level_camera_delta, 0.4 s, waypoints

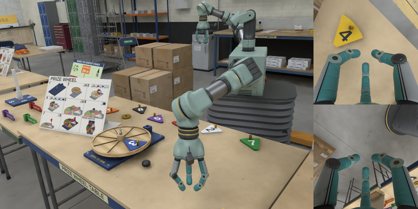R 329 274 2001, 0 100 0, -53 0 -85, 30, tips 0 -23 147, 20 12 147, -20 12 147. L 67 510 661, -2 98 -18, -90 -9 -42, 30, tips 0 23 147, 19 -11 146, -20 -12 147. Base. Camera 1404, -2 35 94, 100 6 0

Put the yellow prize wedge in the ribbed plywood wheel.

R500500500500500500501t500500500i500500500m500500500 L537528434495534500499t500500500i500500500m500500499 B500500500
